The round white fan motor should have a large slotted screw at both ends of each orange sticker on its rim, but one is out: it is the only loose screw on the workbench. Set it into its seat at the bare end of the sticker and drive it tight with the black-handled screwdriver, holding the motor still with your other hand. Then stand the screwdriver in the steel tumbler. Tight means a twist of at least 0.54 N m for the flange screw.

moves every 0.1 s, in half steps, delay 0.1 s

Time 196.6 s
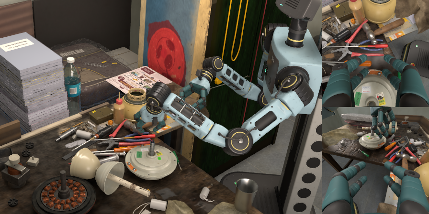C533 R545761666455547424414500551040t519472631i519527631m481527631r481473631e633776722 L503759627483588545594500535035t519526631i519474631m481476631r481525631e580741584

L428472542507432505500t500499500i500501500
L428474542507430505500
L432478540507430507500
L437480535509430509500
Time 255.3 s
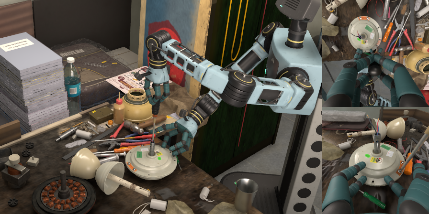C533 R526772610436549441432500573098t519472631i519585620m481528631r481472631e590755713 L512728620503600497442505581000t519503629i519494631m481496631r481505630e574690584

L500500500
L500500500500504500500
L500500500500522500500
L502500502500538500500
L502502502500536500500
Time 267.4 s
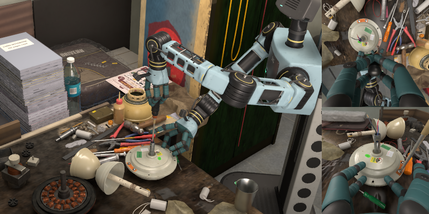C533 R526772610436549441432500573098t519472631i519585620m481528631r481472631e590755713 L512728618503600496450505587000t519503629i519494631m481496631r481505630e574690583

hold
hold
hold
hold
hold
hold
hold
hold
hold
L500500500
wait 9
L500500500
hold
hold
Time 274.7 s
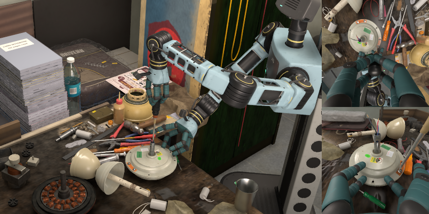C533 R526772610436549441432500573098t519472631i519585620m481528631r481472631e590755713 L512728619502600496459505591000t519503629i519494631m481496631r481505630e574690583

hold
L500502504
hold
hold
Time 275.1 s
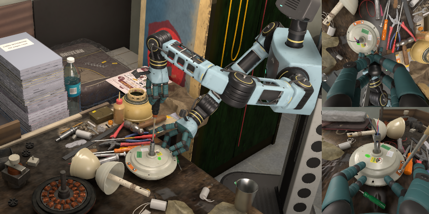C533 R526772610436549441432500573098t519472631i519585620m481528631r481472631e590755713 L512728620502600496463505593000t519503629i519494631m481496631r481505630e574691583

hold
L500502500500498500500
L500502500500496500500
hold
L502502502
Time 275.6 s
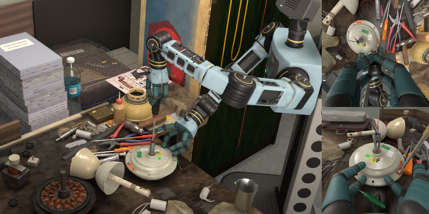C533 R526772610436549441432500573098t519472631i519585620m481528631r481472631e590755713 L512728620502600496461505592000t519503629i519494631m481496631r481505630e574691583

L502504502
hold
L500506500
L500508500
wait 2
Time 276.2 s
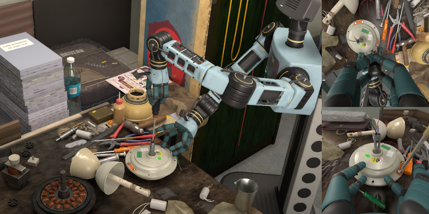C533 R526772610436549441432500573098t519472631i519585620m481528631r481472631e590755713 L512729620502600496461505592000t519503629i519494631m481496631r481505630e574691583

L500506500
L500504500
hold
L500502500
L500502500500496500500
L500502500500490500500
L500502500500486500500
L500502500500486500500
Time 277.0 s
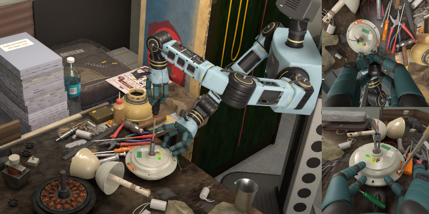C533 R526772610436549441432500573098t519472631i519585620m481528631r481472631e590755713 L512728620502600496457505590000t519503629i519494631m481496631r481505630e574691583

L500502500500486500500
L500502500500486500500
L500502500500486500500
L500502502500486500500
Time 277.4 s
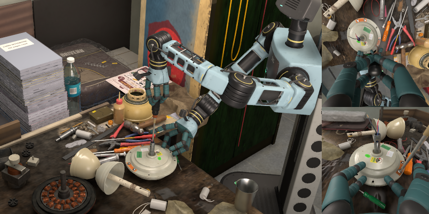C533 R526772610436549441432500573098t519472631i519585620m481528631r481472631e590755713 L512728620503600496450505586000t519503629i519494631m481496631r481505630e574691583

L500502502500486500500
L500502502500488500500
L502502500500492500500
hold
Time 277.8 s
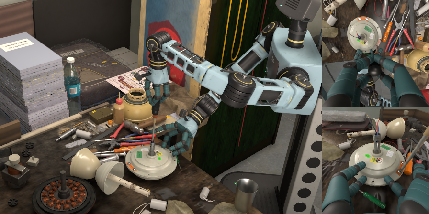C533 R526772610436549441432500573098t519472631i519585620m481528631r481472631e590755713 L512728620503600497444504582000t519503629i519494631m481496631r481505630e574691583

hold
hold
L504502502498500502500
L510504503499500506500
L519504504497500510500e517494476
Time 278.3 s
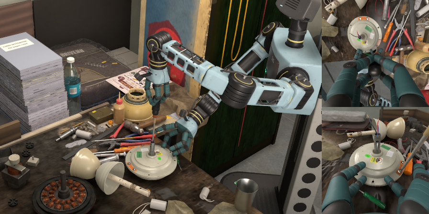C533 R526772610436549441432500573098t519472631i519585620m481528631r481472631e590755713 L512728620502600496443504582000t519503629i519494631m481496631r481505630e574691582

L525504505498500514500
L529506507496500517500
L531508509496500517500
L529508511496500515500e527476475
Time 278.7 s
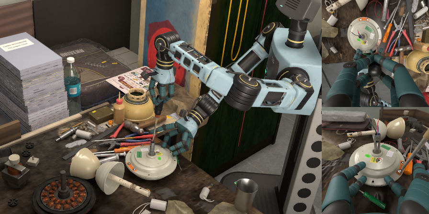C533 R526772610436549441432500573098t519472631i519585620m481528631r481472631e590756713 L516729621493600494443501582000t519503629i519494631m481496631r481505630e579690577

L523508508497500512500e532454484
L514504502e525456493
Le516476496
hold
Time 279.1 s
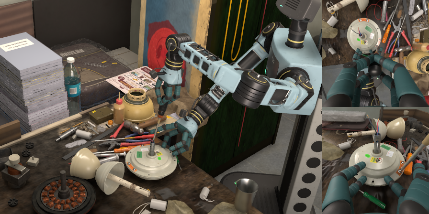C533 R526772610436549441432500573098t519472631i519585620m481528631r481472631e590756713 L520730622486599492443498582000t519503629i519494631m481496631r481505630e583684575

hold
hold
L492502499502500496500
L484500498503502490500
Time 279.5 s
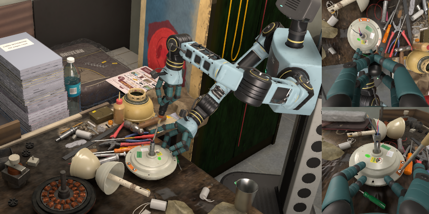C533 R526772610436549441432500573098t519472631i519585620m481528631r481472631e590756713 L519730622487599492443499582000t519503629i519494631m481496631r481505630e583683575

L473500495502502484500
L467500494504504481500
L465502494504506481500
L469502493504516483500
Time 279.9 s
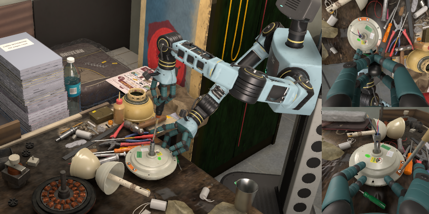C533 R526772610436549441432500573098t519472631i519585620m481528631r481472631e590756713 L515729620497600495445502583000t519503629i519494631m481496631r481505630e579684580

L479504496501550488500
L490504497499590492500
L496504498498618496500e496508502
L498504500498628498500
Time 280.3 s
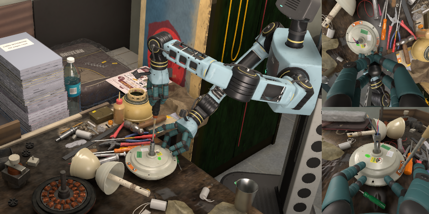C533 R526772610436549441432500573098t519472631i519585620m481528631r481472631e590756713 L512729620501600495485505599000t519503629i519494631m481496631r481505630e576686583

L500504500500630500500
L502504502500630500500e503508488
L502504500500630500500
L502504500500632500500
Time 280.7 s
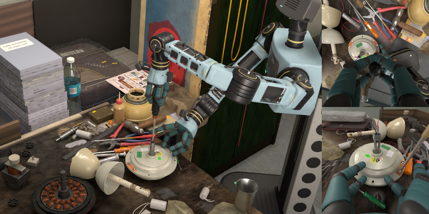C533 R526772610436549441432500573098t519472631i519585620m481528631r481472631e590756713 L512729620497600495559505580000t519503629i519494631m481496631r481505630e577687581

L500504500500632498500e503510490
L500506500498632498500
L500504500498630498500
L500504500500630500500
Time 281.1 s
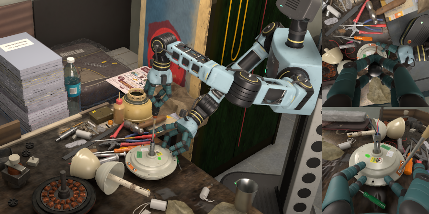C533 R526772610436549441432500573098t519472631i519585620m481528631r481472631e590755713 L512729620495600498599505514000t519503629i519494631m481496631r481505630e577689580

L500506498500630498500e503512492
L500506498500630498500
L500504500498632498500
L500504500500632498500e496510500
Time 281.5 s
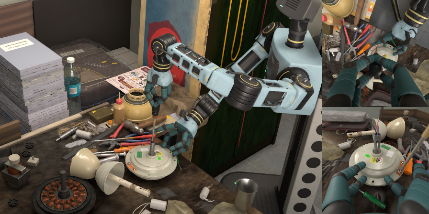C533 R526772610436549441432500573098t519472631i519585620m481528631r481472631e590756713 L512729620495600502580505440000t519503629i519494631m481496631r481505630e577690578

L500506500500630500500
L500506500500630500500
L500506500500630500500
L500506500498632498500e491506511
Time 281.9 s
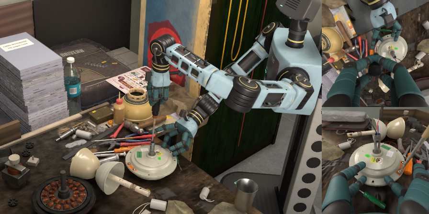C533 R526772610436549441432500573098t519472631i519585620m481528631r481472631e590755713 L512729620497600505513505401000t519503629i519494631m481496631r481505630e577692579

L500506500498632498500
L500504502498630498500
L500506502498630498500e491504513
L500506502498630500500
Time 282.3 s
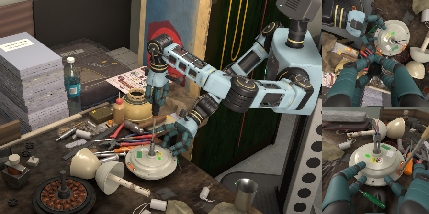C533 R526772610436549441432500573098t519472631i519585620m481528631r481472631e590756713 L512729620502600504439504421000t519503629i519494631m481496631r481505630e575693581

L500506500500632500500
L500506500500630498500
L500506500498630498500e493502511
L500506502498624500500
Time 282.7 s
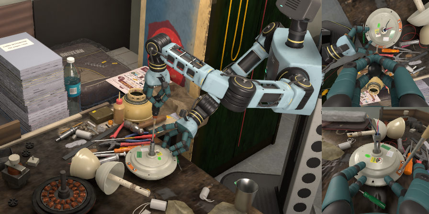C533 R526772610436549441432500573098t519472631i519585620m481528631r481472631e590755713 L512729620504600501401504488000t519503629i519494631m481496631r481505630e574693582

L500504500498588500500
L500506500
L500506500500514500500
hold
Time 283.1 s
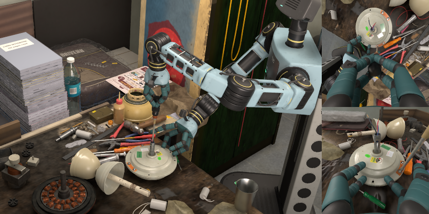C533 R526772610436549441432500573098t519472631i519585620m481528631r481472631e590755713 L512729620504600499404504526000t519503629i519494631m481496631r481505630e573693583

hold
Lt499472479i500542461m500542460r500459462
Lt499480486i500534473m500533473r500467474
L500504500500500502500t499497497i500512492m500510492r500489493
L500504500501500506500t499511501i500494500m500491500r500507500
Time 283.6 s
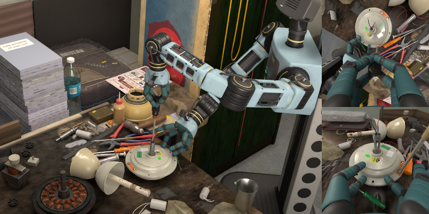C533 R526772610436549441432500573098t519472631i519585620m481528631r481472631e590755713 L512729620504600499404504526000t519504629i519494630m481496630r481506630e574693583

L500502500501500506500t499511502i500491501m500489501r500510501
L502500500501492506500
L502500502500456504500t500505501i500492501m500492501
L500502502500412502500i500494501m500494501
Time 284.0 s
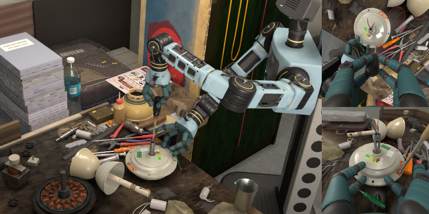C533 R526772610436549441432500573098t519472631i519585620m481528631r481472631e590755713 L512729620500600500402500519012t518514631i519487631m481486631r481514631e575694581

L500502500500382502500i500495501r500501500e502494500
L500502500500370500500
L500502500500368500500
L500502500502368500500e500494502
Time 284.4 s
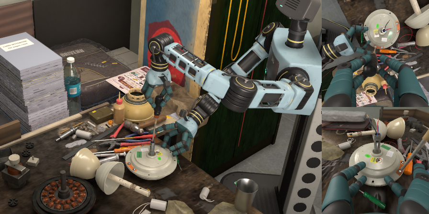C533 R526772610436549441432500573098t519472631i519585620m481528631r481472631e590756713 L512729620500600500415499447016t519516631i519484631m481482631r481515631e575693581

L500500500500368500500m500501500
L500500500500366500500
L500500502500366500500m500502500
L500500502500368502500i500502500m500502500e502494500
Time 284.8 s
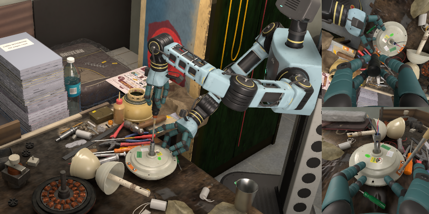C533 R526772610436549441432500573098t519472631i519585620m481528631r481472631e590756713 L512730620500600499480499402017t519516631i519482631m481483631r481515631e575692581

L502500500500368502500
L502498500502368502500
L502500500502368500500e502492502
L500500502502368500500i500501500
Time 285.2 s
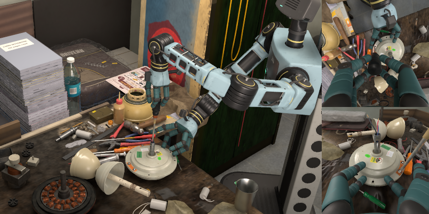C533 R526772610436549441432500573098t519472631i519585620m481528631r481472631e590755713 L512730620499600500557500418015t519516631i519484631m481485631r481515631e575691581

L500500502500368500500
L500500500500366500500
L502500500500366500500e502490502
L502500500502368502500
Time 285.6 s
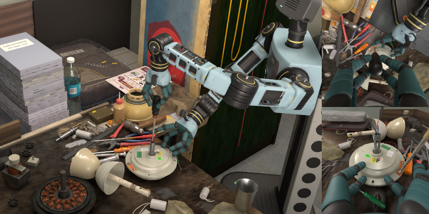C533 R526772610436549441432500573098t519472631i519585620m481528631r481472631e590756713 L512730620500600499599500485015t519516631i519485631m481485631r481515631e576690581

L502498502500368502500
L500498500500368502500
L500500502500368500500e502492504
L500500500502368500500
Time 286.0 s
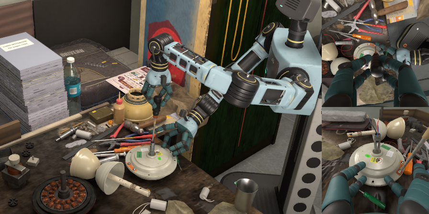C533 R526772610436549441432500573098t519472631i519585620m481528631r481472631e590756713 L512730620500600499579501561015t519516631i519485631m481485631r481515631e576689581

L502500500502368502500
L500498500500368502500e502490502
L500500502500368500500
L500500502500366500500
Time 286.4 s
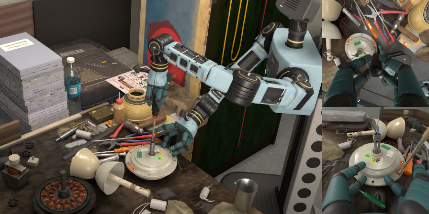C533 R526772610436550441432500573098t519472631i519585620m481528631r481472631e590756713 L512730620500600500510500599015t519516631i519485631m481485631r481515631e577687581

L502500502500366500500e502490504
L502500500500374500500
L500498502500414500500
L500500500500456500500
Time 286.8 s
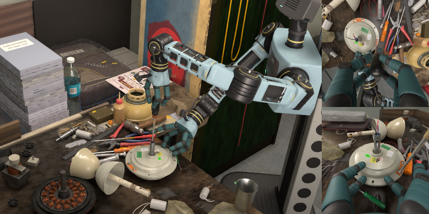C533 R526772610436549441432500573098t519472631i519585620m481528631r481472631e590756713 L512730620500600500441500581015t519516631i519485631m481485631r481515631e577686582

hold
hold
hold
Lt500496500i500506500m500505500r500495500
hold
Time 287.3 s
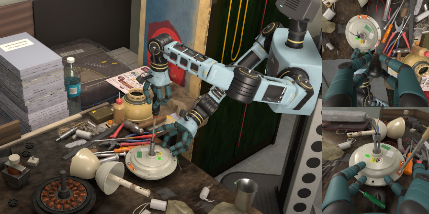C533 R526772610436549441432500573098t519472631i519585620m481528631r481472631e590756713 L512730620500600500436500577014t519516631i519485631m481485631r481515631e577686582

Lt500496500i500506500m500505500
Lt500495500i500506500m500505500r500495500
Li500506500m500505500r500495500
Lt500495500m500505500r500495500
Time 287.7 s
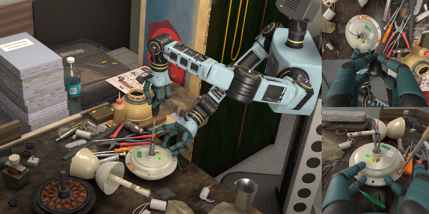C533 R526772610436549441432500573098t519472631i519585620m481528631r481472631e590756713 L512730620500600500436500577002t519510631i519492632m481490631r481510631e577686582

Lt500495500m500505500r500495500
Lt500494497i500512494m500511495r500489495
Lt500481489i500531480m500530481r500470481
Lt500471479i500543463m500542464r500458464
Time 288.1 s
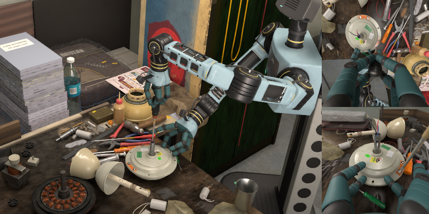C533 R526772610436549441432500573098t519472631i519585620m481528631r481472631e590756713 L512730620500600500436500577000t519507631i519494632m481494631r481507631e577686582

Lt500469477i500544458m500543459r500456459
hold
L502500502t499471479
hold
L500502502
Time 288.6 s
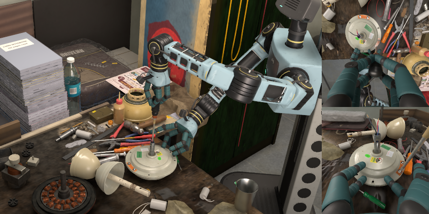C533 R526772610436549441432500573098t519472631i519585620m481528631r481472631e590756713 L512730620500600500436500577000t519504629i519495631m481496631r481505631e577686581

hold
L500504500
hold
hold
L500504502
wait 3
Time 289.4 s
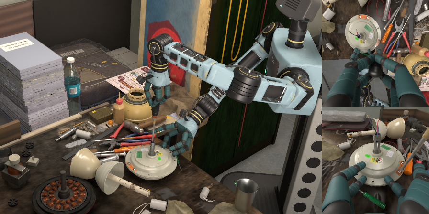C533 R526772610436549441432500573098t519472631i519585620m481528631r481472631e590756713 L512730620500600500436500577000t519504629i519495631m481496631r481505631e577686582

L500504500500546500500
L500504500500590500500e498506498
L500504500500624500500
L502504500500632500500
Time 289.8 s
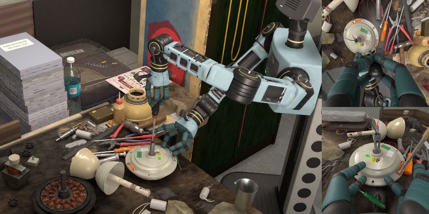C533 R526772610436549441432500573098t519472631i519585620m481528631r481472631e590755713 L512730620500600500473500596000t519504629i519495631m481496631r481505631e577686581

L502504500498634500500e498510498
L500504500498634500500
L500504500500634500500
L500504500500634498500e496508500
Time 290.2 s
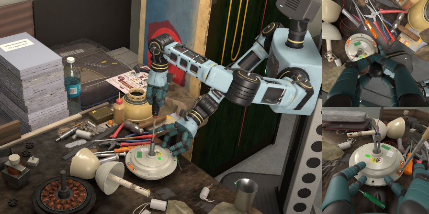C533 R526772610436549441432500573098t519472631i519585620m481528631r481472631e590756713 L512730620499600500551501586000t519504629i519495631m481496630r481505631e576688581

L500504500500634498500
L500504502500634498500
L500506502500634500500e498508498
L502506500500634500500
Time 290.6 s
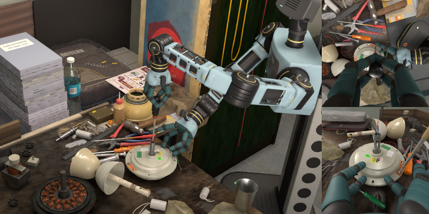C533 R526772610436549441432500573098t519472631i519585620m481528631r481472631e590755713 L512730620500600500597501522000t519504629i519495631m481496630r481505631e576689581

L502504500500636500500
L500504500498636498500
L500506500498636498500e496506502
L500506500498634498500
